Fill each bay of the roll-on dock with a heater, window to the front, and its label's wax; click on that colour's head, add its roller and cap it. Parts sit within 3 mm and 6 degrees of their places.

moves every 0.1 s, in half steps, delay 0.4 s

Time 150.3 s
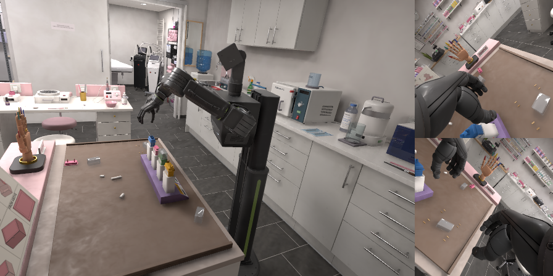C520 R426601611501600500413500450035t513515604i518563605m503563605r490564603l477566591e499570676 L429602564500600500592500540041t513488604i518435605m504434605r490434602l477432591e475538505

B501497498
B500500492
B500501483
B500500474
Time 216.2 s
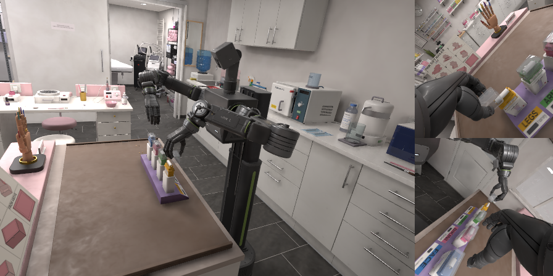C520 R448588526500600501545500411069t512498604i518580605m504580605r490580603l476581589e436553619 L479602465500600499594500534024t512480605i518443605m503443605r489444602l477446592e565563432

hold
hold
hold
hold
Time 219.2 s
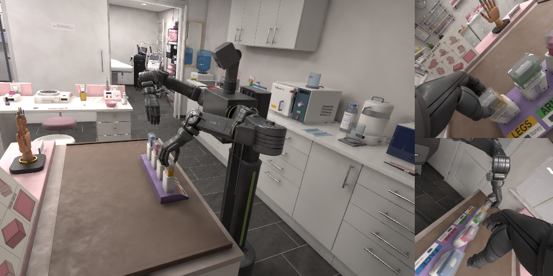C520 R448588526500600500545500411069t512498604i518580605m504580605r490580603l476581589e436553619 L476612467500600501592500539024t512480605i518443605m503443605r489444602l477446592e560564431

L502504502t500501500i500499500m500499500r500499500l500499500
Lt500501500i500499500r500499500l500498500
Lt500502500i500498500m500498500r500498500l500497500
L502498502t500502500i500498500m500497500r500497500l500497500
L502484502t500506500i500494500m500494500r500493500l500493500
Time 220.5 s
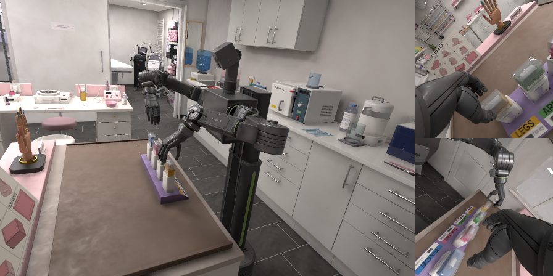C520 R448588526500600500545500411069t512498604i518580605m504580605r490580603l476581589e436553619 L477604465500600500592500539040t512488605i518435605m503435605r489434603l477433592e564564432

L521496449
hold
L503498495
hold
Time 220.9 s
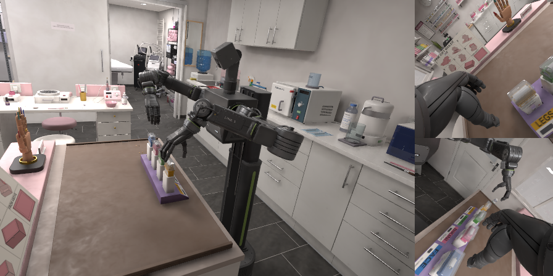C520 R449588526500600500545500411069t512498604i518580605m504580605r490580603l476581589e436553619 L484597448500600501591500542068t512501605i518420606m503420605r490420603l476420590e577569435

hold
hold
hold
hold
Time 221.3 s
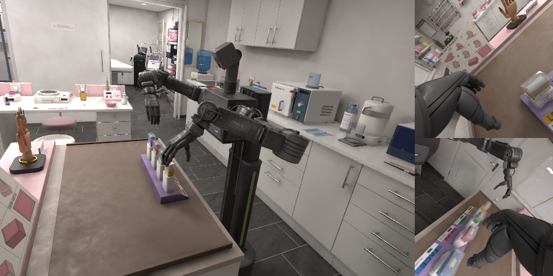C520 R448588526500600501545500411069t512498604i518580605m504580605r490580603l476581589e436553619 L486597443500600501590500543070t512502605i518419606m503419605r490420603l477418589e579570435

hold
hold
hold
hold
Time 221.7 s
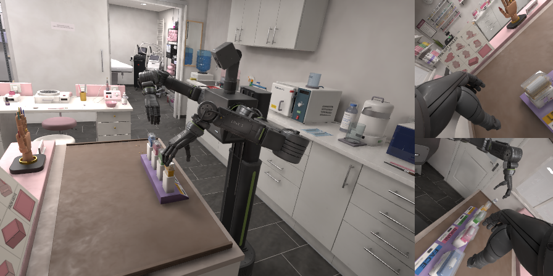C520 R448588526500600501545500411069t512498604i518580605m504580605r490580603l476581589e436553619 L486597443500600501590500543070t512502605i518419606m503419605r490420603l477418589e579570435

hold
hold
hold
hold
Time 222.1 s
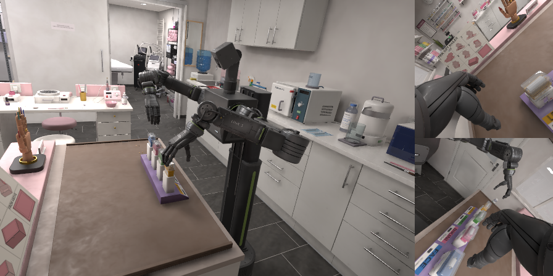C520 R448588526500600501545500411069t512498604i518580605m504580605r490580603l476581589e436553619 L486597443500600501590500543070t512502605i518419606m503419605r490420603l477418589e579570435

done
